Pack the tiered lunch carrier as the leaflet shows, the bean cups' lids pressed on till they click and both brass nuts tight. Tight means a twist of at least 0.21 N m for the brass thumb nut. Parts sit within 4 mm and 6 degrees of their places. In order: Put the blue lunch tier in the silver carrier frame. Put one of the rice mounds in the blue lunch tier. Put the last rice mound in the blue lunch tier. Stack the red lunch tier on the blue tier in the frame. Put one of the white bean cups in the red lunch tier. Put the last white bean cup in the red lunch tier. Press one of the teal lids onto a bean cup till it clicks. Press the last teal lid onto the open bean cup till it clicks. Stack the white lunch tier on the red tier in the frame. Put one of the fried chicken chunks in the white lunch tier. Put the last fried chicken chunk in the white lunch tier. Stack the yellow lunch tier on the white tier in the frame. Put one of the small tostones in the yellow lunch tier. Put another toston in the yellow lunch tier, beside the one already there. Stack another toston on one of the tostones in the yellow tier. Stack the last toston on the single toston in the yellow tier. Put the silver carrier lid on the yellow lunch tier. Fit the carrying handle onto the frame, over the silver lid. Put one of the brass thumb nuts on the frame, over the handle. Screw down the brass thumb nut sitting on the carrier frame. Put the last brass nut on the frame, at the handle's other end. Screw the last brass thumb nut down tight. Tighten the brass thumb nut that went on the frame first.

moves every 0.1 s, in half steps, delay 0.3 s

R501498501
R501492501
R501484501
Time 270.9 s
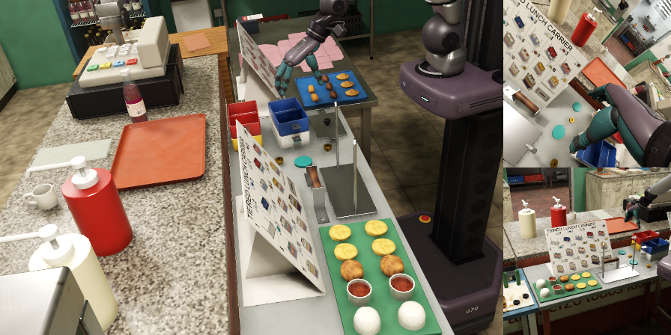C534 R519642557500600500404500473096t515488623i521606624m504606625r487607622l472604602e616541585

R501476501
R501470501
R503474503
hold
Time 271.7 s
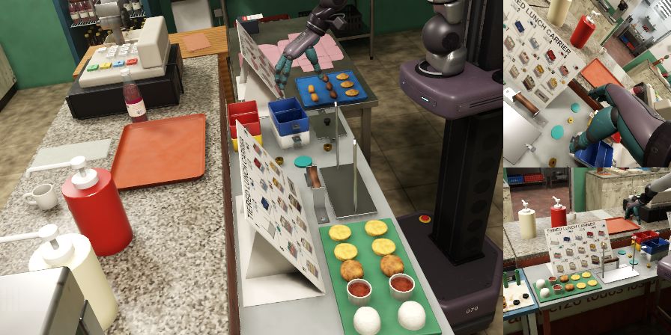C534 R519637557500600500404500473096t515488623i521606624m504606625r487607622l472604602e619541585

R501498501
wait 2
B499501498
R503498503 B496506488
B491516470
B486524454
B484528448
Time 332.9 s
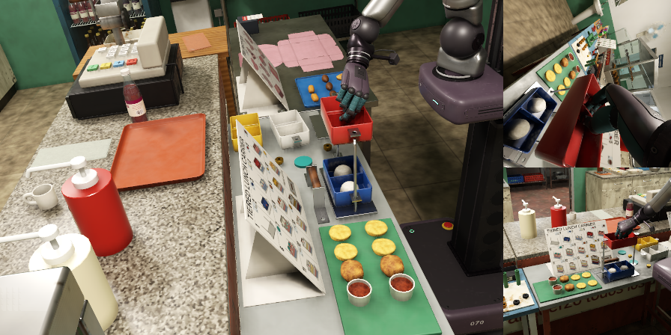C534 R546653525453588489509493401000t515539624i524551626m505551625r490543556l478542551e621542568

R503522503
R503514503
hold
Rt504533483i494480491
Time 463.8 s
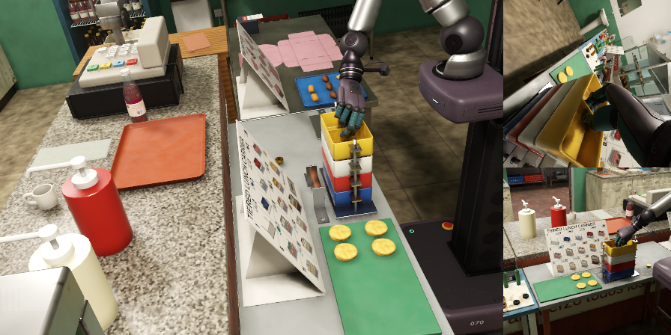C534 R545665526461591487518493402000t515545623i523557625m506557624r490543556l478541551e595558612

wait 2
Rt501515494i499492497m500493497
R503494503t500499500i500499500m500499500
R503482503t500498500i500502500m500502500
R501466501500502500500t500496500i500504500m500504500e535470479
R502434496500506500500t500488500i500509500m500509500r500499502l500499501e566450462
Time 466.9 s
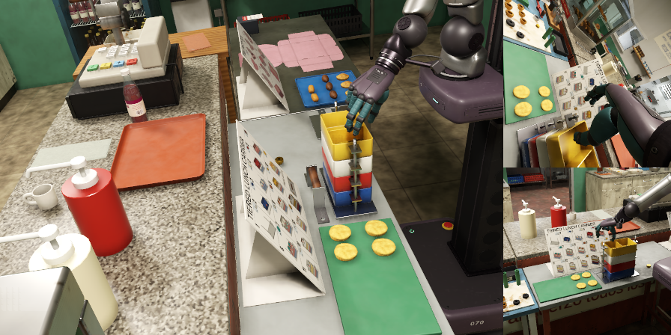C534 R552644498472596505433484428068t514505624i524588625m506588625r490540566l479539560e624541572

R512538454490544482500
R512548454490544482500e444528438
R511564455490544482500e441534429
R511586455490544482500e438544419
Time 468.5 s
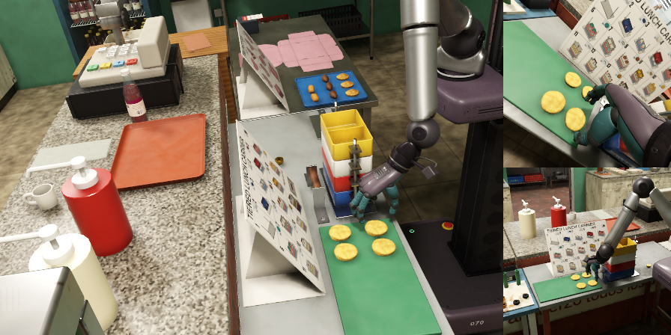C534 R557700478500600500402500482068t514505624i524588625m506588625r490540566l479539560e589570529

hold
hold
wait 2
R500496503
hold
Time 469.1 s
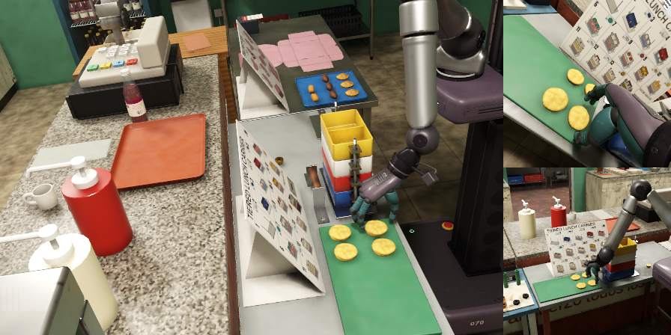C534 R557703478500600500402500483068t514505624i524588625m506588625r490540566l479539560e588574527

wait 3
Rt500499500i499502500m500497500
Rt500494501i497507501m499480493
Rt500488500i494511500m499464476
Rt501486499i494511500m500463459
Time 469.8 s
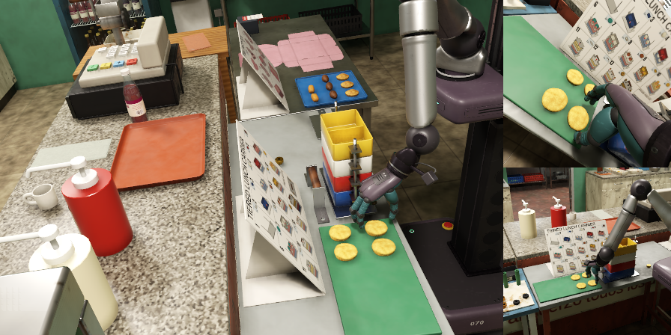C534 R557703478500600500402500483068t514505624i523588625m506588625r490540566l479539560e588573527

Rt501489498i495510498m501477459
hold
hold
hold
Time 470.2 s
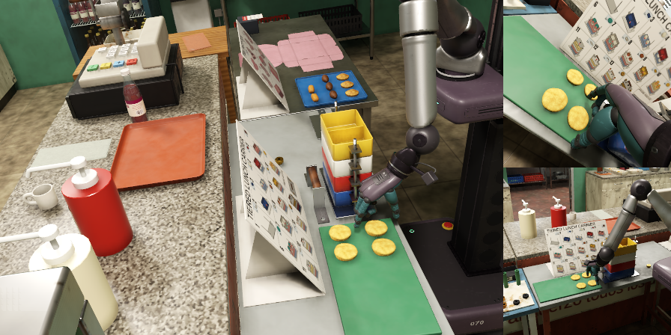C534 R557703478500600500402500483068t515491624i517601625m505548591r490540566l479539560e588573527

Rt500503501i500497501m500500499
R501502504t500511502i500488502
R500506503t500511501
R498512504t500512500i500488500
R500512503t499500500i499500500
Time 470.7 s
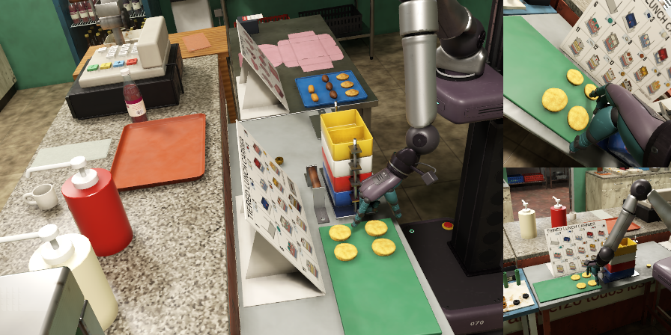C534 R557703478500600500402500483069t515490624i515604624m506544575r490540566l479539560e588573527

R500514503t500505500i500494500m500500498r500500499l500501499
R501514501t500501500i499500500m500500499r500500501l500501500
R501514501t500507500i500494500r500500499l500500499
R503514503t500509500i500493500m500500498r500500497l500500498
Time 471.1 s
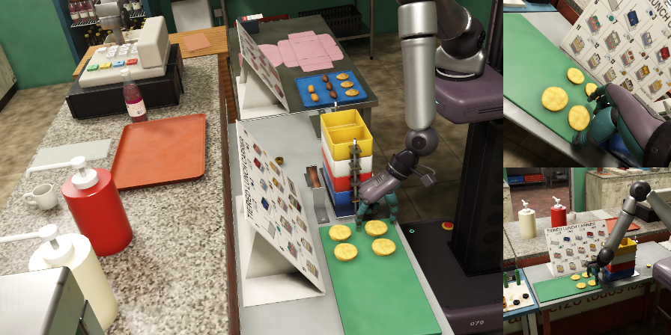C534 R557705479500600500402500483053t515500625i515593626m506544574r490540566l479539560e587575527

R503514503t500511500i501489500m500500497r500500497l501500497
R503514503t500499500i500502500m500500501r500500501l500500501
R501514501m500500503
R501514501t500499499i500498499
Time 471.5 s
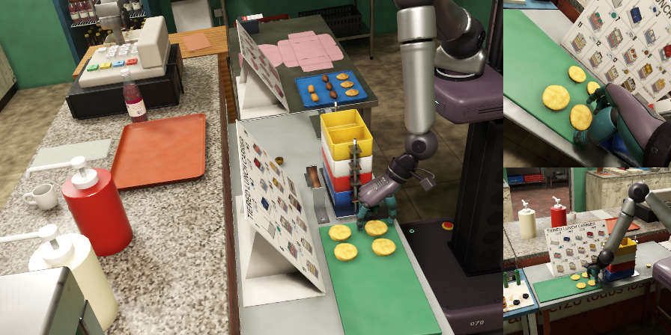C534 R557707479500600500402500483040t515509625i515584626m506544572r490540564l478539558e586576525

R501510501t500502499i500498499r500500501
R503498503t500504500i500496500
Rt500506500i500494500
Rt500506500i500494500
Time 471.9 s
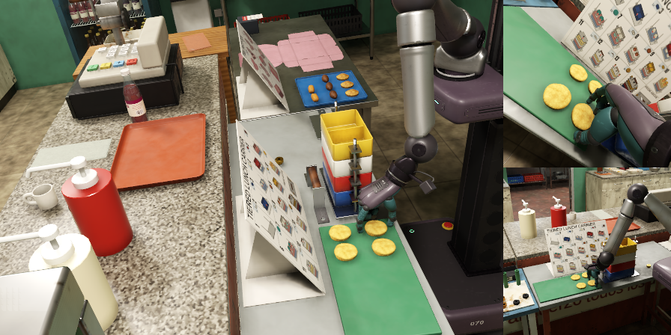C534 R557709478500600500402500482043t515507624i515585625m506544574r490540566l478539559e586578524

Ri500495500
Rt500499500i500499500
Rt501503500i501495500m500500499r500500499l501500499
Rt501507500i501492500m500500497r500500497l501500498
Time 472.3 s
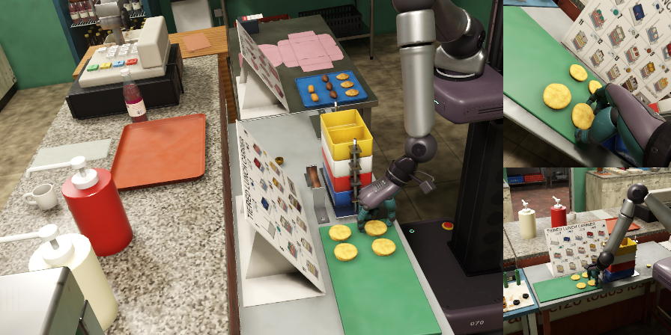C534 R557709479500600500402500483036t515512624i515581625m506544574r490540566l478539559e586578524

Rt501512499i501488499l501500497
Rt500511499m500500497r500500497
Rt500512499i501487498m500500497r500500497l501500497
Rt500512499m500500497r500500497
Rm500500497r500500497l500501498
Rm500500497r500501497l500500498
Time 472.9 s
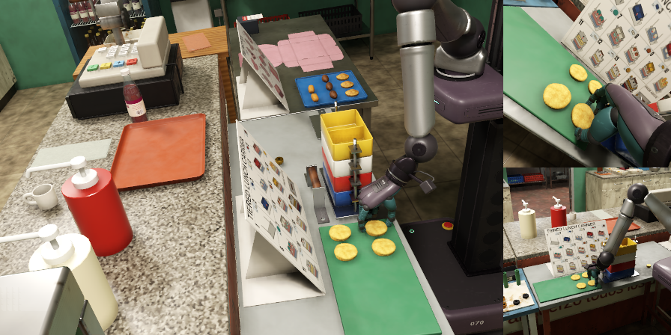C534 R557709479500600500402500482033t515513624i515579625m506544571r490540563l479539557e586578524

hold
Rm500500497r500501498l500501498
hold
R501498501
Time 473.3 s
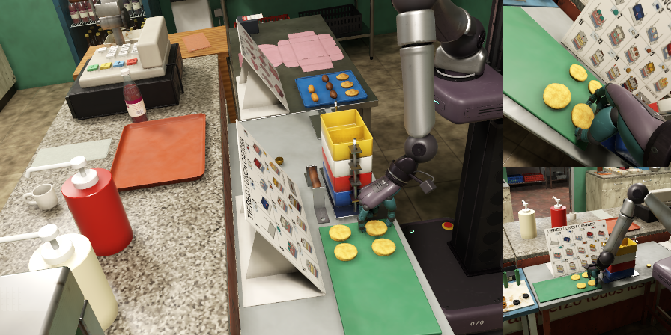C534 R557709479500600500402500483033t515513624i515578625m506544567r490540559l479540554e586578524

R501486501m500501498r499501499l500501499
R501470501
R501440501
R501410501r500501499
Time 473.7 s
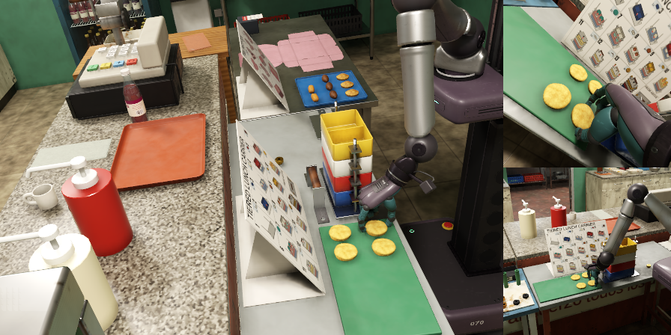C534 R557709479500600500402500483033t515513624i515578625m506544564r490541557l479541552e586578525

R501382501
R501366504
R501358504
R501354504
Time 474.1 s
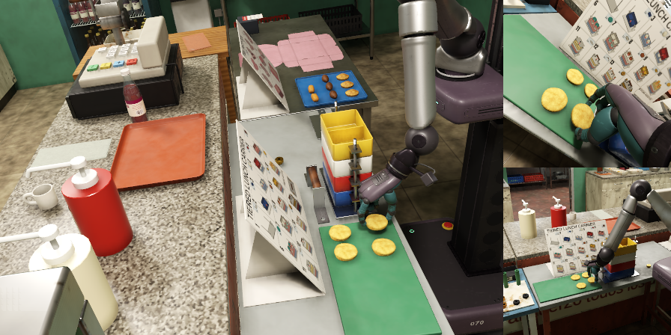C534 R557702478500600500402500483034t515513624i515578625m506545563r490542556l478541551e588572528

R502354509500498500500
R501354513500496500500
R497356524500494500500
R494358535501490499500
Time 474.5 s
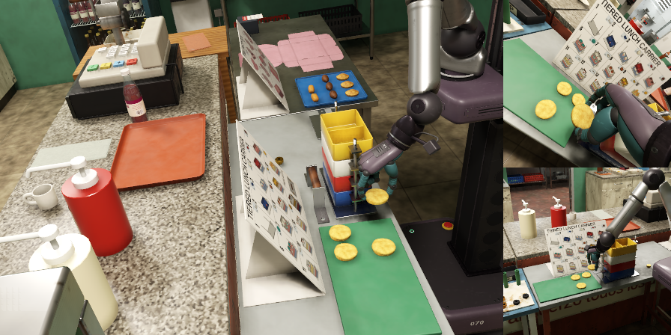C534 R556680479499600500401499483034t515513624i515578625m506545563r490542556l478541551e595559540

R490372558501484499500
R484388581500478500500
R479420605500472500500
R474452623500468500500
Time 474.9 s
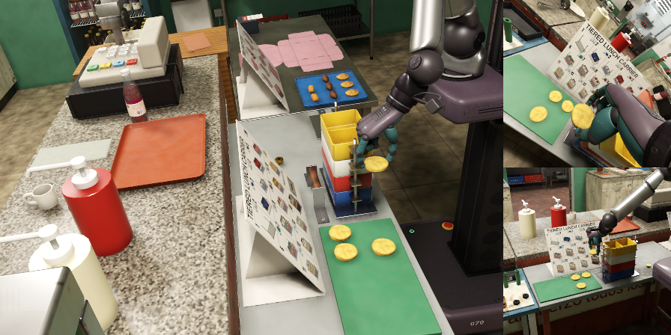C534 R556657481499600500402499480034t515513624i515578625m506545563r490542556l478541551e604549555

R473482629500468500500
R474498623500468500500
R477504609500472500500
R480504583500478503500
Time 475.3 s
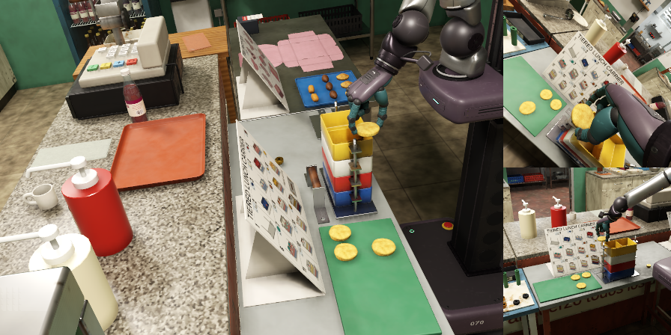C534 R553642496500600500406500467034t515513624i515578625m506545563r490542556l478541551e618542571

R487504557500484503500
R491508541501490501500e499500517
R495508534501492499500e487502530
R494506532500492500500e482504540
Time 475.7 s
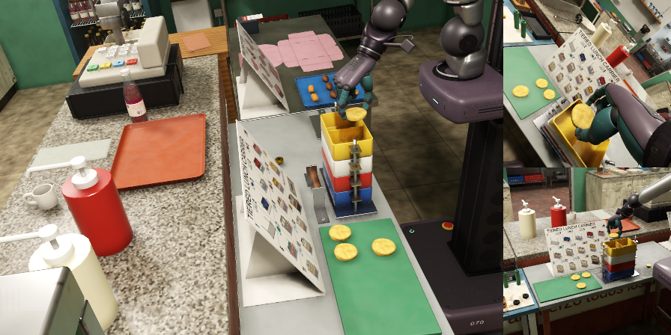C534 R549642514500600500412500452034t515513624i515578625m506545563r490542556l478541551e627540577

R494502532500492500500e487504539
R494502532499492501500
R496502531500492500500
R496504531500492500500
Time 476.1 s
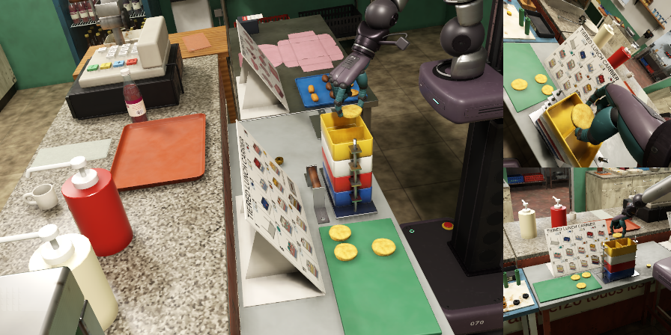C534 R547644520500600500415500447034t515513624i515578625m506545563r490542556l478541551e626540581

R492512539500490500500
R488532562500484500500
R485546570500482500500
R488550559e438536593
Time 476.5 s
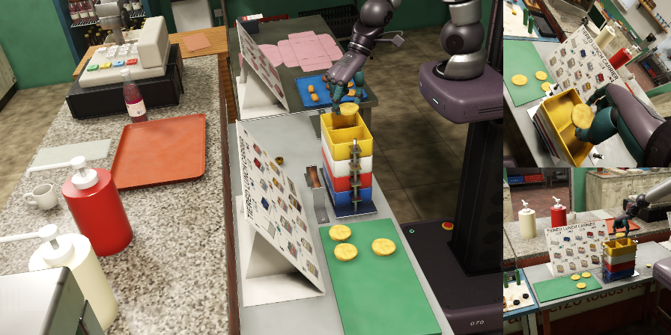C534 R546644524500600500417500444034t515513624i515578625m506545563r490542556l478541551e624541586

R494540535499492501500e456526556
R499526514e475514526
Re488506508
hold
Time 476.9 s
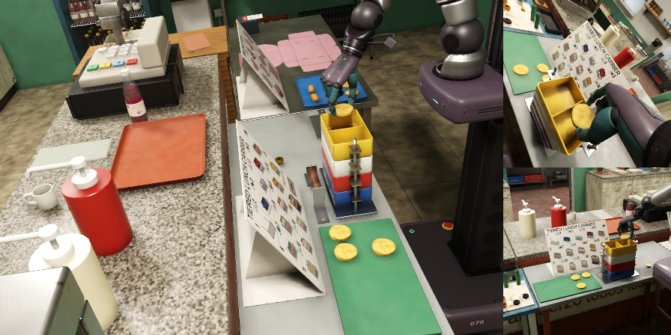C534 R544650534500600500422500437033t515513624i515578625m506545563r490542556l478541551e616545601

hold
hold
R501508501
R501520501
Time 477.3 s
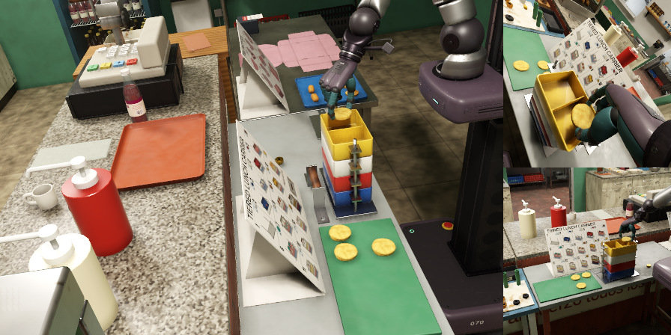C534 R544654535499600500423499436033t515513624i515578625m506545563r490542556l478541551e613547604

R503540500
R503556500e462502464
R503558500e460502458
R504552499
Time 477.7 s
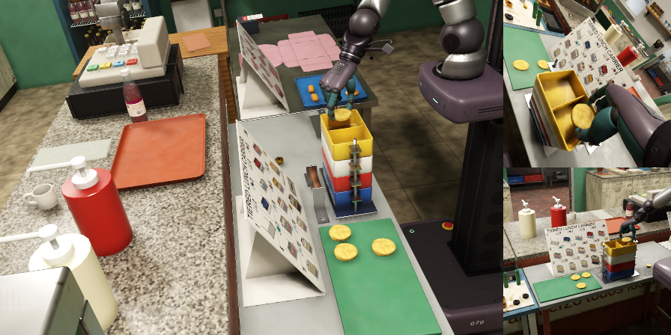C534 R544655536499600500423499436033t515513624i515578625m506545563r490542556l478541551e612547603

R504540499
R503530500
hold
hold
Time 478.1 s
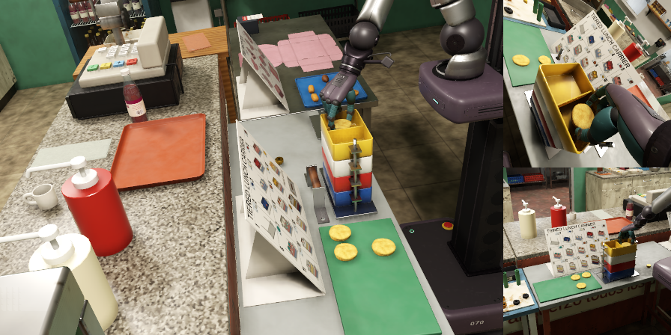C534 R544664535499600500423500436033t515513624i515578625m506545563r490542556l478541551e606547597

R503500503
hold
hold
hold
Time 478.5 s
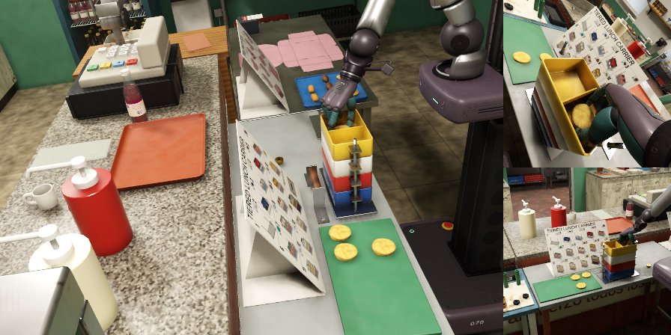C534 R544668535499600500423499436033t515513624i515578625m506545563r490542556l478541551e604547590

Rt500506500i500494500
R501496501t500501500i500500501
Rt500498500i500502500
R501492501t500496500i500503500
R503482500t500497500i500502499
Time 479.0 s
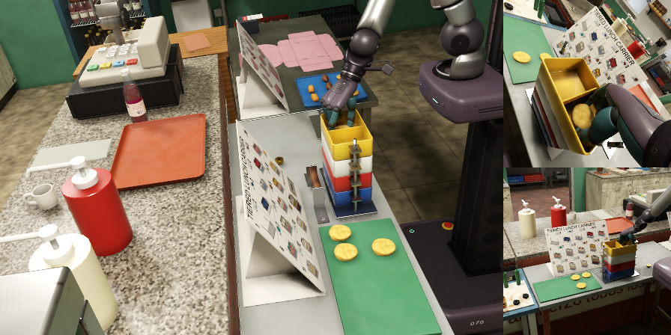C534 R544668535499600500423499436034t515512624i515578625m506545563r490542556l478541551e605546590

R503466500i500502500m500500501r500500501
R500440497500502500500t500501500i500502500m500499505r500498503l501498503
R500412492500504500500m500500506r500498506l501498506
R496392474500508500500m500500506r500499504l500499504
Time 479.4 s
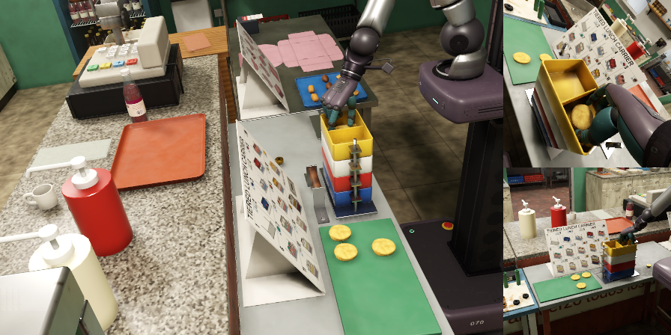C534 R544666535499600500423500436039t515509624i515581625m506545563r490542556l478541551e605547592

R494382454500516500500m500500506r500500502l500500502
R490392426499524499500m500499505r500500502l500500502
R488410403499532499500t500495500i500505500
R486434389499536499500r500500502e491480406
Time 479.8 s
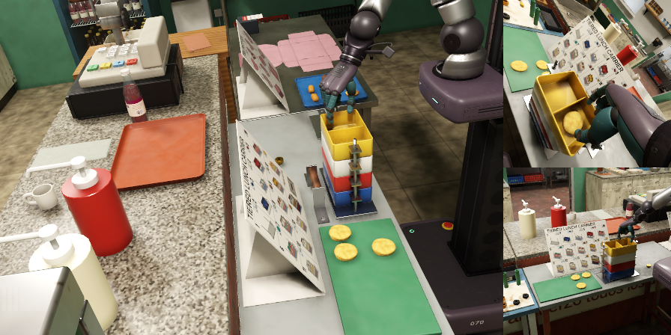C534 R543653533499600500421499438039t515510624i515583625m506544570r490541561l478540556e610548605

R485454384500540500500m500500501r500500502l500500502e459496416
R482476382500540500500r500500502e420516429
R479496381499542501500r500500502e399528424
R479520381500542503500l501500501e391538409
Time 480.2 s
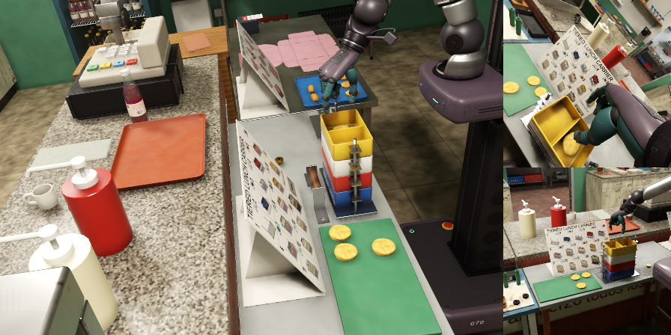C534 R541639518501600500412500453044t515506624i515587626m506543574r490541563l478539558e613545596

R482546384500540503500
R486574394500536503500
R489598410500532503500
R491616427499526501500
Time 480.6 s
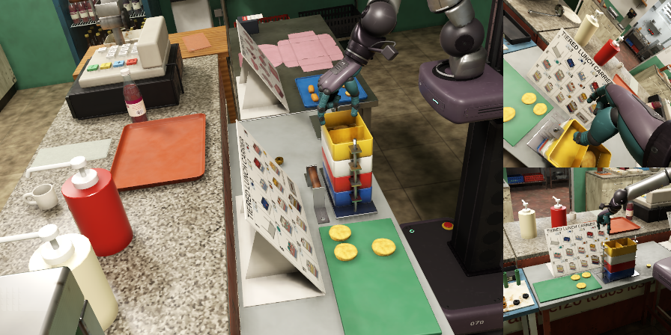C534 R537639499501600500403501474046t515505624i515588625m506543574r490540566l479539560e599548584

R495626443500520500500
R497632457500516500500
R499636469500512500500
R500638476499508501500
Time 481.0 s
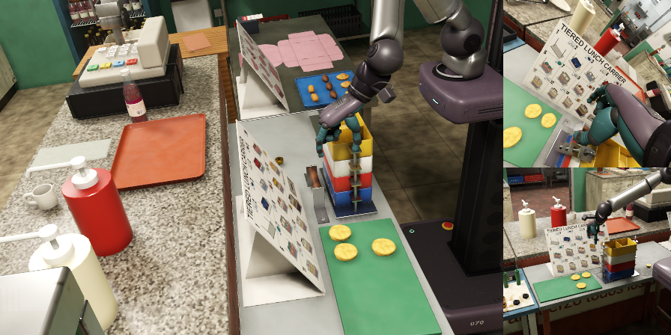C534 R535655484501600500400501491046t515505624i515588625m506543574r490541566l479539560e583558567

R501640483499506501500
R501636489
R502624493
R502608496
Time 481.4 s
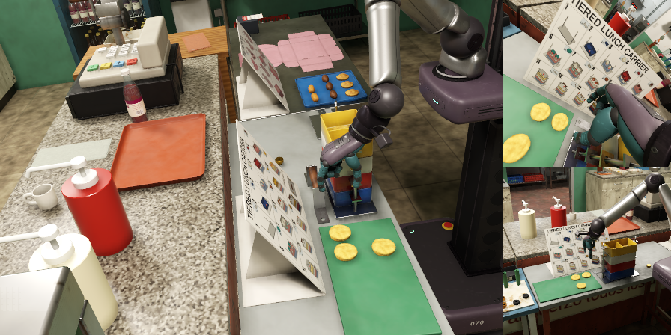C534 R534677478501600500400501498046t515505624i515588625m506543574r490541566l479539560e573570554

R501586499
R501564501501502501500
R503538503
hold
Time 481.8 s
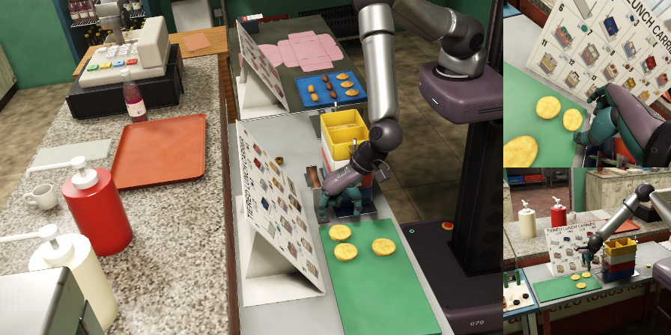C534 R534697477501600500400501499046t515505624i515588625m506543574r490541566l479539560e568582545

R501504501499500501500
hold
hold
hold
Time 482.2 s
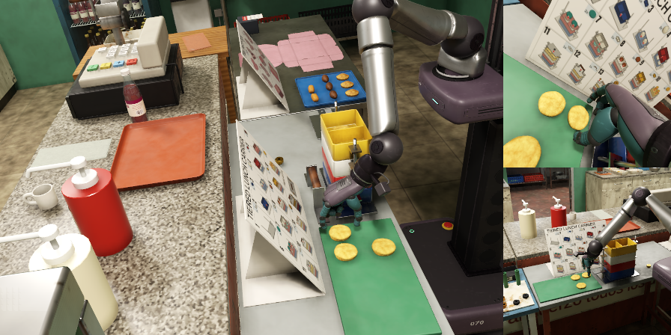C534 R534703477500600500400500500046t515505624i515588625m506543574r490541566l479539560e566588541

R501502501
R501506501
R501510501
R501512501
R501514501
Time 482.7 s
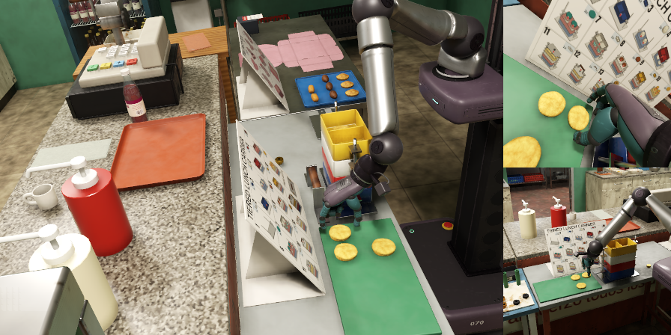C534 R534703477500600500400500500046t515505624i515588625m506543574r490541566l479539560e566588541

R501514501
R501514501
R501514501
R503514503
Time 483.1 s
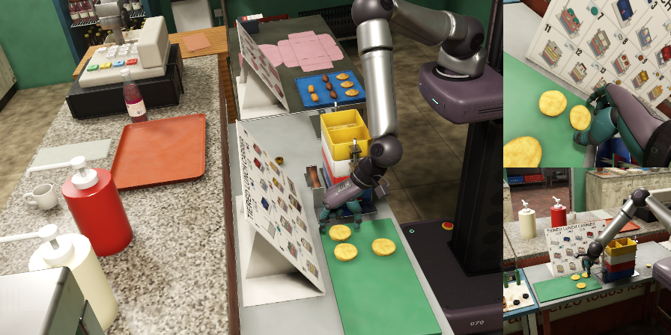C534 R534705477500600500400500500046t515505624i515588625m506543574r490541566l479539560e565589541

R503514503
R503514503
R501514501t500503500i500497500
R501498501t500505500i500496500
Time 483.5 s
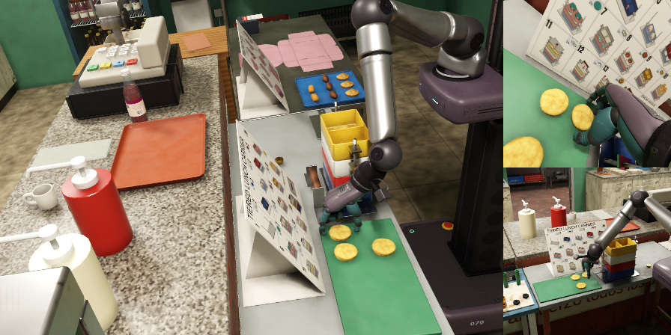C534 R534708477500600500400500500046t515505624i515588625m506543574r490541566l479539560e565591540

Ri500495500
hold
Rt500504500i500495500
Rt500504500i501495500
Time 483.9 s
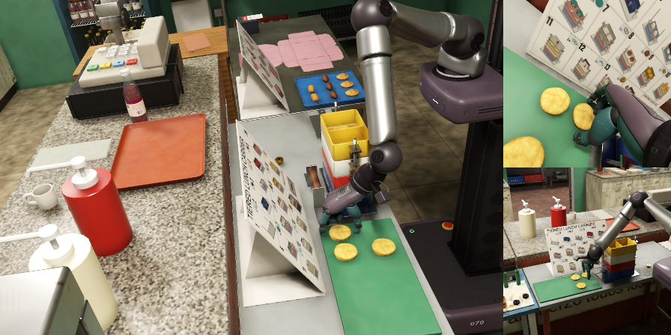C534 R534709477500600500400500500045t515505624i514587625m506543574r490541566l479539560e565592539

Rt500504500i501495500
Rt500503500i500495500
Rt500501500i500498500
R501498504t501505500i501494500m500500498r500500499l500500499
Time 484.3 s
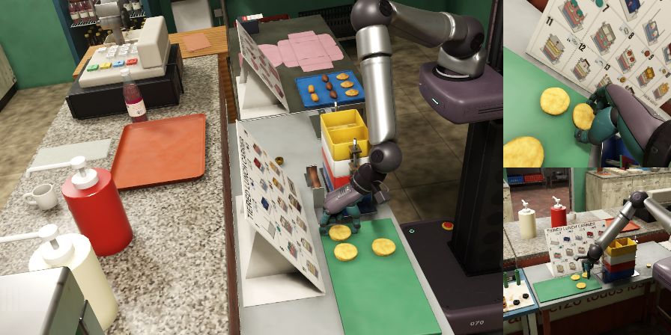C534 R534709477500600500400500500037t515511624i514582625m506543574r490541566l479539560e565592539

Rt501510499i501490499m500500497r500500497l500500497
R503500503t501511499i501489499m500500497
Rt500512499i501488499m500500497r500500497l501500497
Rt500512499i501487499m500500497r500500497l501501498
Rm500500497l501501498
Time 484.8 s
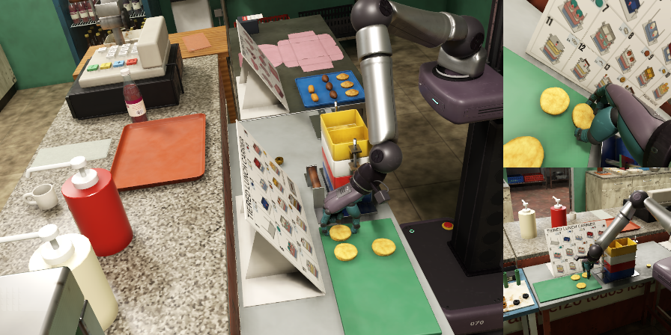C534 R534709477500600500400500500034t515512624i515580625m506544573r490541565l479539559e565592539

Rm500500497r500500497l500500498
hold
Rm500500497r500501497l500500498
R501496501
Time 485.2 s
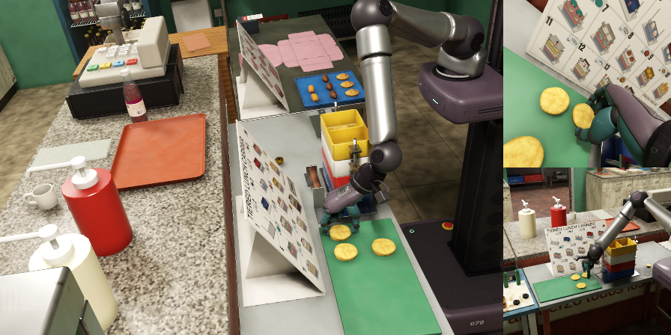C534 R534709477500600500400500500033t515513624i515579626m506544569r490541561l479540555e565592539

R501484501m500500497r500501498l500501498
R501466501
R501434501
R503406503m500501499r499501499l500501499
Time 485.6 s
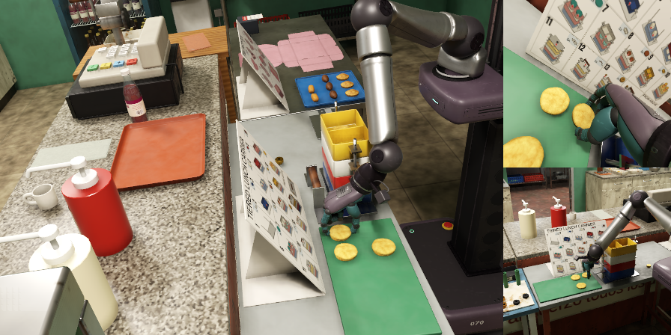C534 R534709477500600500400500500033t515513624i515579626m506544565r490541558l479540553e565592539

R503380506500498500500
R504366510500496500500
R505360514500494500500
R506360519500492500500
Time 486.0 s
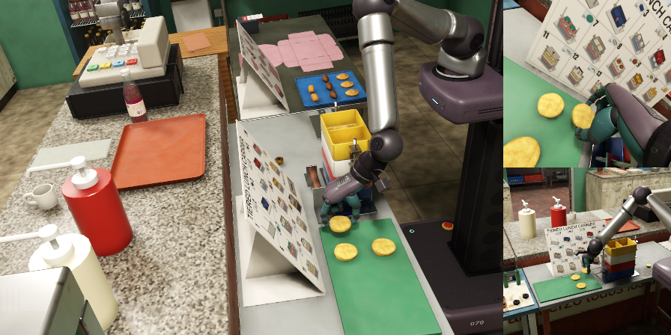C534 R534699477500600500400500500033t515513624i515579626m506544563r490542556l478541551e567586542

R509360522500490500500
R511362528500488500500
R514364539500482500500
R519368551500476500500
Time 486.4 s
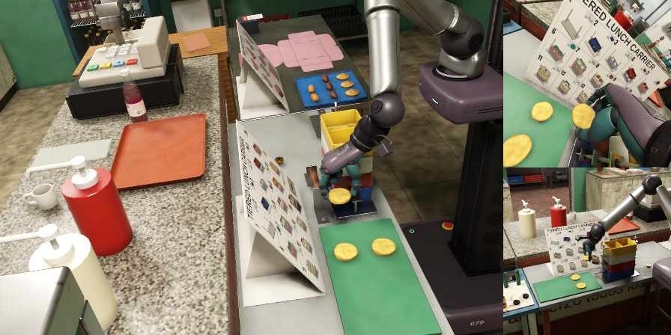C534 R534677479500600499400500496033t515513624i515579626m506545563r490542556l478542551e573572551

R523380568501470499500
R527394581501464499500
R531418591500458500500
R532444598500454500500
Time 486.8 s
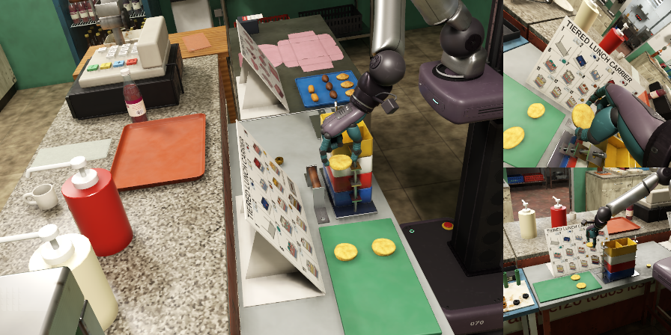C534 R536655485499600499401499486033t515513624i515579626m506545563r490542556l478542551e582560564

R534474601500452500500
R533502599500452500500
R528536588500458500500
R523560573500466500500
